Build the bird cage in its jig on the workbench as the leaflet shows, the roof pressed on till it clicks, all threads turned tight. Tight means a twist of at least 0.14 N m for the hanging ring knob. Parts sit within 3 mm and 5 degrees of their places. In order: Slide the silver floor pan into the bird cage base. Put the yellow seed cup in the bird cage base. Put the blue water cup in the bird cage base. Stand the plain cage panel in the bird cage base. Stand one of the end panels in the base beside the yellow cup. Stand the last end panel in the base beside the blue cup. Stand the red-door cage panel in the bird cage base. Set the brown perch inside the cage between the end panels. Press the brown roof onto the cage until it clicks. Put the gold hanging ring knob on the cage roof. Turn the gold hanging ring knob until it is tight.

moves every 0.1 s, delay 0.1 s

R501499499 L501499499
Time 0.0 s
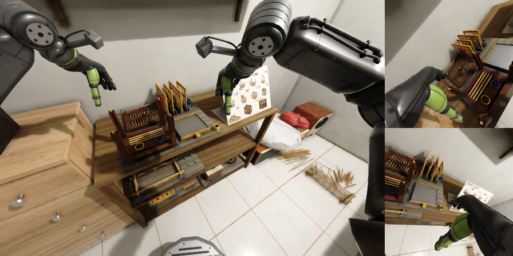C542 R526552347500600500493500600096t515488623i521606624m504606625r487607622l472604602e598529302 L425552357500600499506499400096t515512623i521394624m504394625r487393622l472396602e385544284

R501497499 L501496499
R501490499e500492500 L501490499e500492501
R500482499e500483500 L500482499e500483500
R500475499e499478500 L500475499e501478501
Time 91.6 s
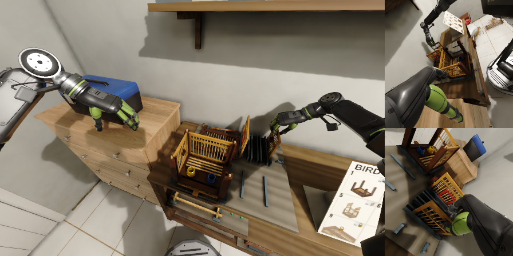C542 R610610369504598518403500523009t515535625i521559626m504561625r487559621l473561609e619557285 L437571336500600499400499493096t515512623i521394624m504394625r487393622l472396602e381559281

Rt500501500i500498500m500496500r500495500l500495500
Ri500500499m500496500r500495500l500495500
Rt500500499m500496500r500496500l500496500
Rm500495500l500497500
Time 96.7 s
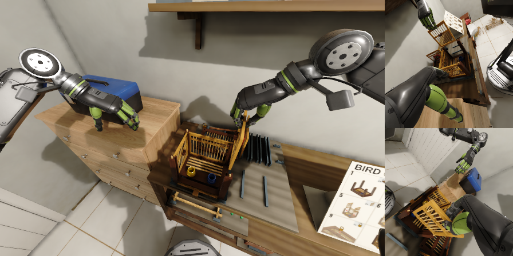C542 R539559327504598518402500519003t515537624i521557625m504554625r487551622l472553609e622538279 L437571336500600499400500493096t515512623i521394624m504394625r487393622l472396602e382559281

R499504499497497500500
R499505499
R500505499
R501505498
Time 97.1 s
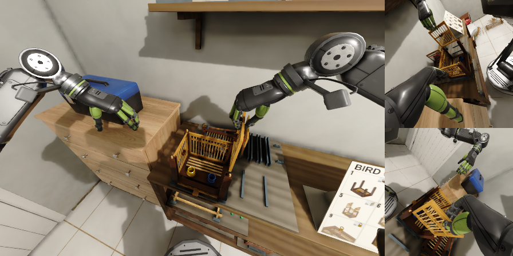C542 R539561327503599516401501516003t515537624i521557625m504554625r487551622l472553609e621539280 L437571336500600499400500493096t515512623i521394624m504394625r487393622l472396602e382559281

R501504498
R500504498
R500504499
R500502499
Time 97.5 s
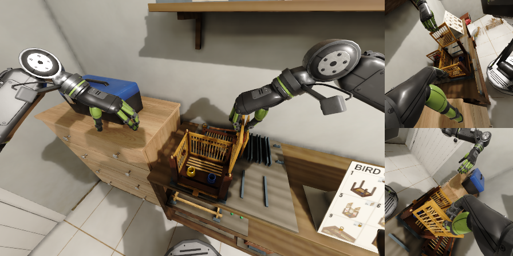C542 R539563326503599516401501516003t515537624i521557625m504554625r487551622l472553609e622540280 L437571336500600499400500493096t515512623i521394624m504394625r487393622l472396602e382559281

hold
hold
R500499499
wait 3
R500513499
R500528499
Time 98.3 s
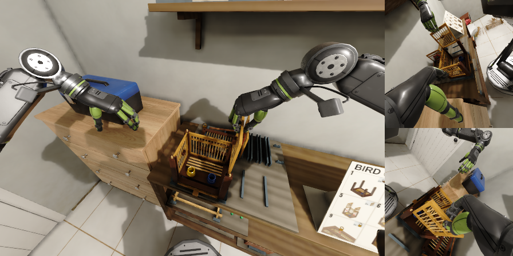C542 R539565327503599516401501516003t515537624i521557625m504554625r487551622l472553609e622541279 L437571336500600499400500493096t515512623i521394624m504394625r487393622l472396602e382559281

R500539498
R500544499
R500547499e503512496
R500545498
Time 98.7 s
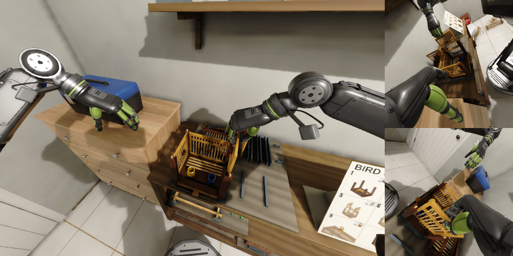C542 R539580327503599516401501516003t515537624i521557625m504554625r487551622l472553609e624546278 L437571336500600499400500493096t515512623i521394624m504394625r487393622l472396602e382559281

R500541498500499500500
R500536499
R500525499
R500516499t498510497r501497499
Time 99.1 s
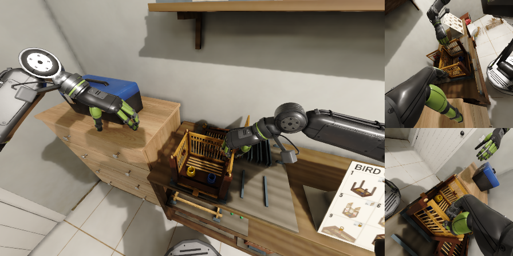C542 R539600327503599515401501515003t515537624i521557625m504554625r487551622l472553609e624552277 L437571336500600499400500493096t515512623i521394624m504394625r487393622l472396602e382559281

R500507499
hold
hold
hold
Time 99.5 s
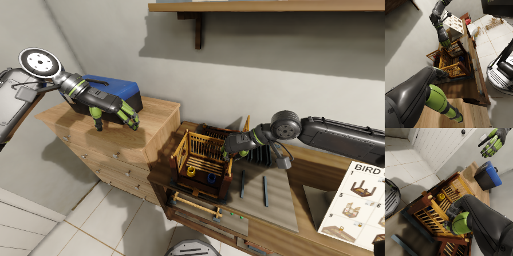C542 R539603327503599515401501515004t515536624i521557625m504554625r488551621l472553609e625552277 L437571336500600499400500493096t515512623i521394624m504394625r487393622l472396602e382559281

Rt499505498i500497499m500499499r500499499
Rt499500500i500500501m500500501r499500500
Rt500498500i500502500m500502500r500502500l500502500
Rt500496500i500504500m500504500r500504500l500505500
Rt500492499i500509499m500511499r501510500l500511500
Rt500493500m500509500r500513500
Rt500496500i500504500l500508500
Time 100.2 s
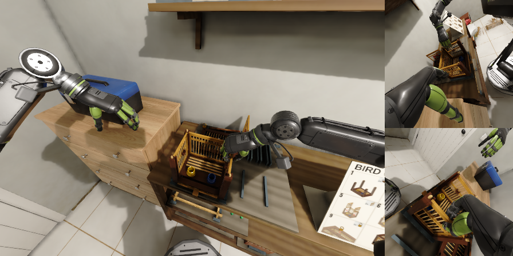C542 R539604327503599515401501515013t515532624i521561625m504559625r488555621l472558609e624553277 L437571336500600499400500493096t515512623i521394624m504394625r487393622l472396602e382559281

Rl500506500
Rr500502500
hold
hold
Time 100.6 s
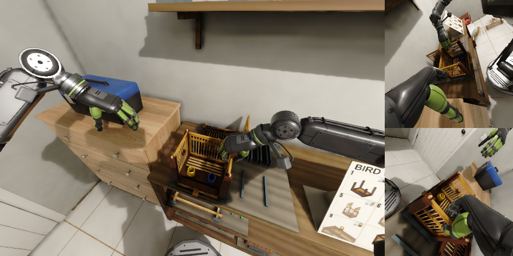C542 R539604327503599515401501515022t515528624i521565625m504565625r488565622l472567609e625552277 L437571336500600499400500493096t515512623i521394624m504394625r487393622l472396602e382559281

hold
R501486501t500498500i500502500m500503500r500502500l500502500
R504473506
R514475520m500502500
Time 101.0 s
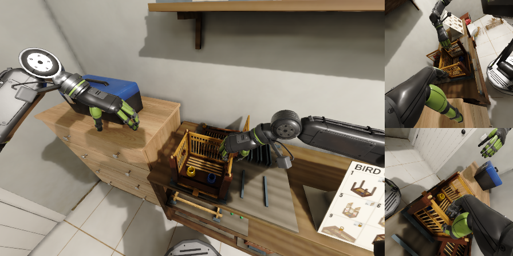C542 R539601327503599515401501515022t515528624i521566625m504565625r488566622l472568609e624552277 L437571336500600499400500493096t515512623i521394624m504394625r487393622l472396602e382559281

R523484534501501500500
R528489541
R529493543501501500500e495496508
R529498543501502500500
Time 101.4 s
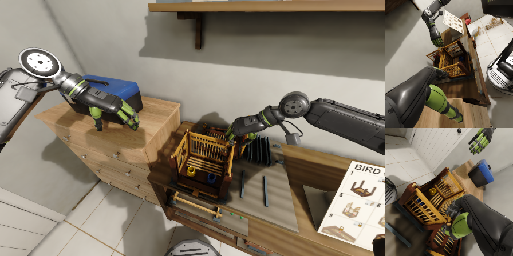C542 R548593340503599516401501516026t514526624i521567625m504567625r488568622l472570609e624551278 L437571336500600500400500493096t515512623i521394624m504394625r487393622l472396602e382559281

R529501542501502500500
R528505540501501500500
R527507539502501500500
R525508537501502500500
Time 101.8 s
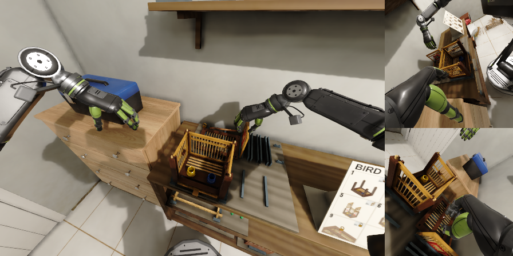C542 R562594361503599517402500518026t514526624i521567625m504567625r488568622l472570609e619551286 L437571336500600500400500493096t515512623i521394624m504394625r487393622l472396602e382559281

R522507534501502499500
R521506533501502499500
R520507530501502499500
R516512523501502499500e484503517
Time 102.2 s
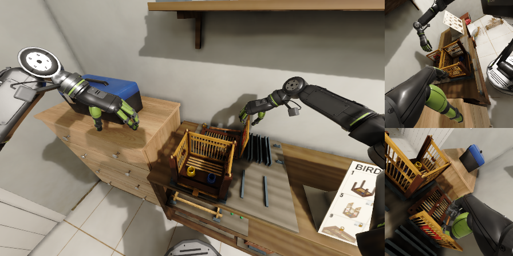C542 R571597374503598517402500520026t514526624i521567625m504567625r488568622l472570609e614553292 L437571336500600500400499493096t515512623i521394624m504394625r487393622l472396602e382559281

R510515514e488504512
R505510506
hold
hold
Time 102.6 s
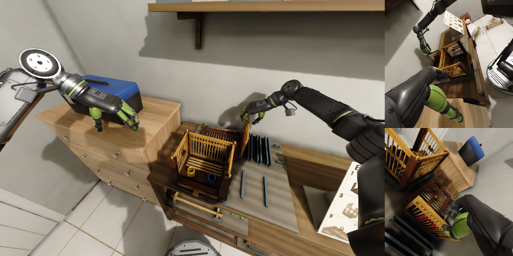C542 R576603382504598518402500522026t514526624i521567625m504567625r488568622l472570609e609555297 L437572336500600499400500493096t515512623i521394624m504394625r487393622l472396602e382559280

hold
R499499499500501500500
hold
hold
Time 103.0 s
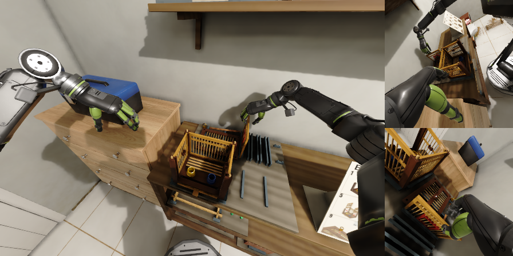C542 R576603382504598518403500523026t514526624i521567625m504567625r488568622l472570609e609555297 L437572336500600499400500493096t515512623i521394624m504394625r487393622l472396602e382559281

hold
R500505498
R500512498
R500516498
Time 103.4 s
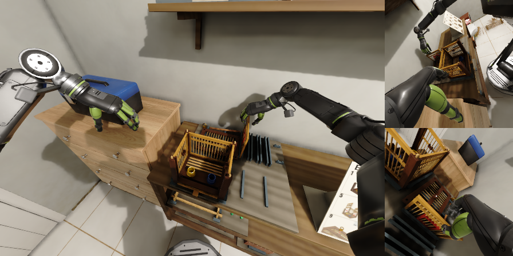C542 R576606382504598518403500523026t514526624i521567625m504567625r488568622l472570609e609556297 L437572336500600499400500493096t515512623i521394624m504394625r487393622l472396602e382559281

R499515499500501500500
R499508499
hold
hold
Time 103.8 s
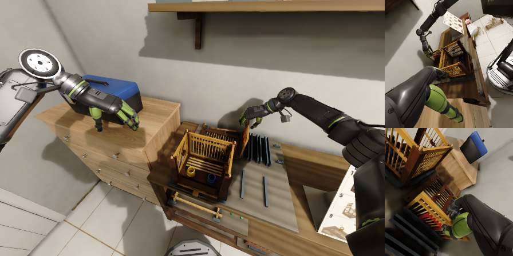C542 R576611382504598518403500524026t514526624i521567625m504567625r488568622l472570609e609558297 L437572336500600499400500493096t515512623i521394624m504394625r487393622l472396602e382559281

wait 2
Rt501506500i500496500m500496500r500495500l500495500
hold
Ri500496500m500496500r500495500l500494500
Rt500504500i500496500m500496500r500495500l501494500
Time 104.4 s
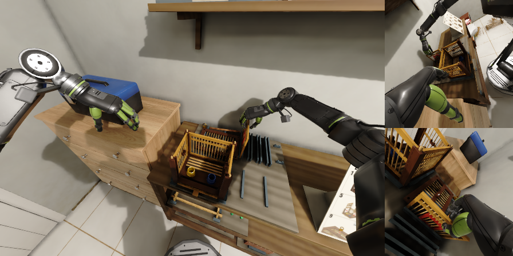C542 R576611382504598518403500524018t515531624i521564625m504564625r488563622l472565609e609558297 L437572336500600499400500493096t515512623i521394624m504394625r487393622l472396602e382559281

Rt500504500i500496500m500496500r500495500l501494500
Rt500504500i500496500m500495500r500495500l500494500
Rt500504500i500496500m500495500r500495500l500495500
Rt500504500i500496500m500495500r500495500l500495500
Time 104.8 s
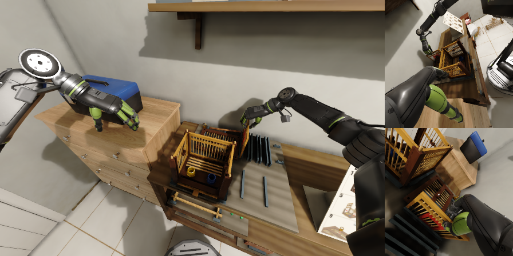C542 R576611382504598518403500524008t515535624i521559625m504559625r488558622l472558609e609558297 L437572336500600499400500493096t515512623i521394624m504394625r487393622l472396602e382559281

Rt500505500i500495500m500495500r500495500l500495500
Rt499500500i500501500m500495500r500496500l500497500
Rt500505498i500499499m500500499l500499500
Rt501510497i500497499m500500499
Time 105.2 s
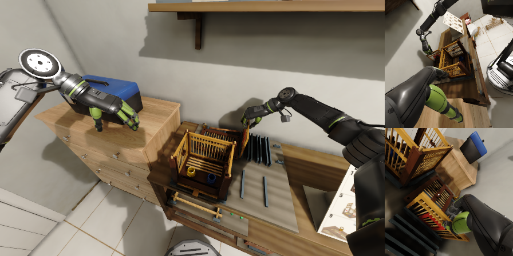C542 R576610382504598518403500524005t515535625i521557626m504555626r487553622l472553609e609558297 L437572336500600499400500493096t515512623i521394624m504394625r487393622l472396602e382559281

Rt501515495i500494498m500499498
Rt501513496r500498499
Ri500493498m500497499r500497498
hold
Ri499494498r501497499
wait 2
R499485498
R498470494500501500500
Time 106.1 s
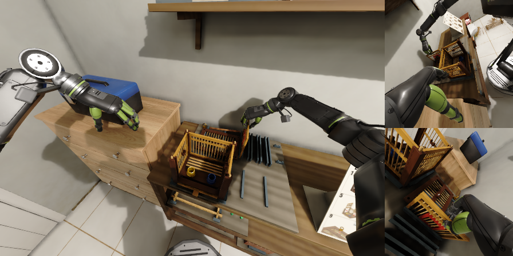C542 R576610382505598517403500524003t515537625i521557625m504555625r487553622l472553609e609558297 L437572336500600499400500493096t515512623i521394624m504394625r487393622l472396602e382559281

R495461484499503499500e511480490 Le501500502
R492459472497506497500
R490459465496507497500
R489460464495507497500
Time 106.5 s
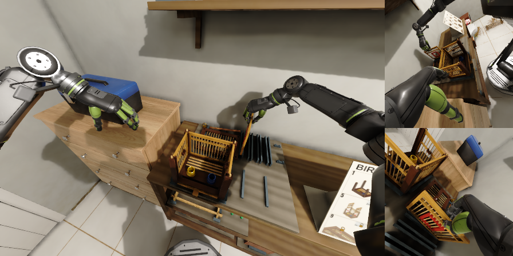C542 R573593373508599515404504529003t516538625i521557625m504555625r488552622l472553609e616548289 L437571335500600499400499493096t515512623i521394624m504394625r487393622l472396602e382558281

R488462463495508497500
R488462464495508497500
R487462464495509498500
R484462464495511499500e505484489
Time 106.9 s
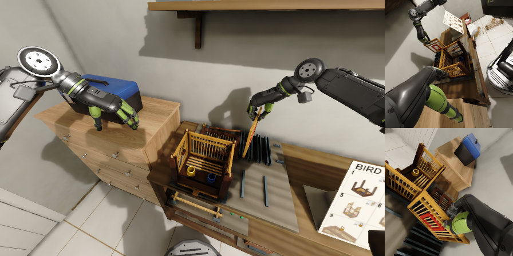C542 R568577358514599507409510540003t516538625i521557625m504555625r488552622l472553609e620542282 L437571336500600499400500493096t515512623i521394624m504394625r487393622l472396602e382559281

R478465465496514500500e503483491
R473468467498517502500
R467473469500521503500
R463476472501524504500
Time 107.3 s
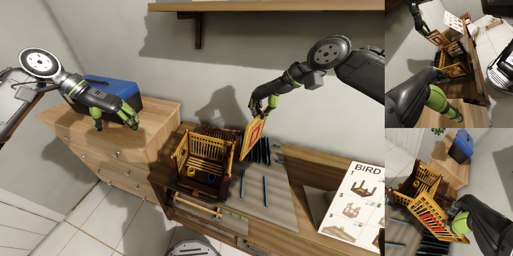C542 R560565345514599500418511556003t516538625i521557626m504555625r488552622l472553609e621538279 L437571336500600499400500493096t515512623i521394624m504394625r487393622l472396602e382559281

R461481475502525503500
R461485476503525502500
R460489477503525501500e480472514
R460492479503525500500t499512496i500492497e471466518
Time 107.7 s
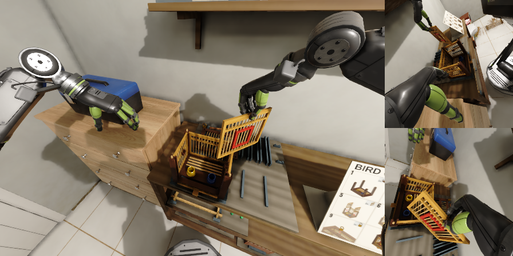C542 R541556333510600500446505584003t516538625i521557625m504555625r488552622l472553609e616527283 L437571336500600499400500493096t515512623i521394624m504394625r487393622l472396602e382559281

R460494480503525499500
R459496481503525498500
R459498481502525497500
R459498481501525497500
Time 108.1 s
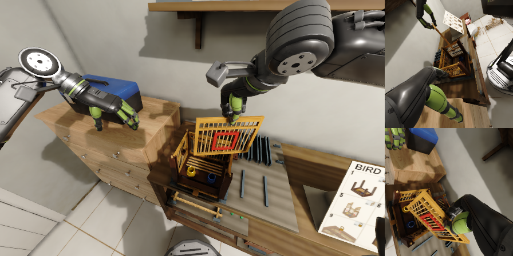C542 R524554324513599500481502598003t516538625i521557625m504555625r488552622l472553609e596511293 L437571336500600499400499493096t515512623i521394624m504394625r487393622l472396602e382559281

R462499483501524497500e436467511
R467502484501521497500
R479508489501514498500
R491513494501507500500
